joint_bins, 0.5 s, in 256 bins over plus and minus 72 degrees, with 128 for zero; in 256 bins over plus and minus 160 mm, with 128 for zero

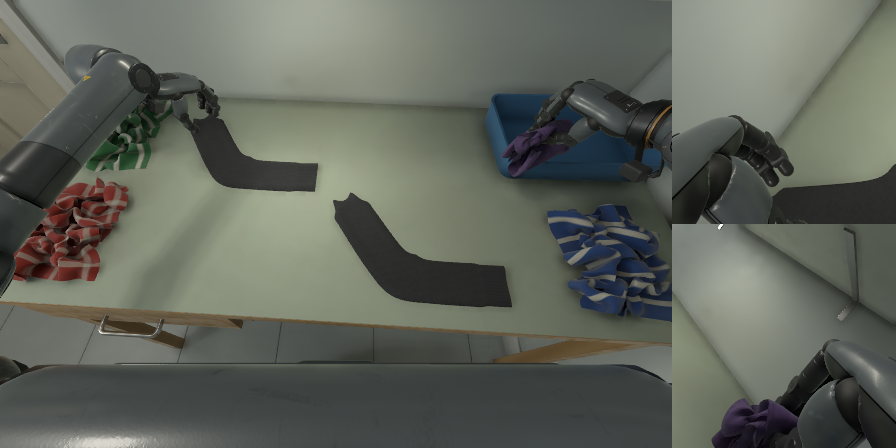R joints -23 79 16 122 94 -25 -17, 540 -367 980, 41 21 -89, 78 43 46, 7, tips 14 25 123, 23 47 124, 6 49 126, -13 48 121. L joints 33 54 -27 87 69 -54 -10, 678 307 881, 8 -6 -100, -86 50 -10, 43, tips 17 -17 123, 26 -76 125, 6 -77 124, -15 -77 121. Torso joints 633. Base. Head 0 60. Camera 117 0 1370, 50 0 -87, 0 -100 0

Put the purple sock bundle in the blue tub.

136 116 119 118 71 130 179 0 128 128 128 128 128 128 128 128 128 128 128 128 128 128 128 128 128 128 128 116 128 128 128 128 128 128 128 128 128 128 128 128 128 128 128 128 128 128
